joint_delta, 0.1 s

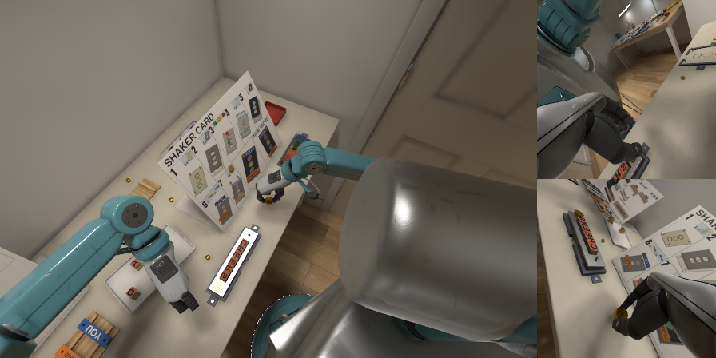R joints 49 35 -50 115 55 -71 -1, 456 -78 841, 0 0 -100, 49 87 0, 10, tips 15 28 124, 15 62 125, 6 44 69. L joints 103 54 -99 115 126 -99 -107, 325 243 943, -5 3 -100, 98 18 -5, 34, tips 15 -22 124, 24 -71 125, 6 -71 125. Torso joints 256. Base. Camera 167 146 1528, 43 -33 -84, -55 -83 4

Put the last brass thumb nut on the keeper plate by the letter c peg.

R533476511564476438594490t501511497i502490497m500500497 L500500500500500500500501t500500500i500500500m500499500 B500500500
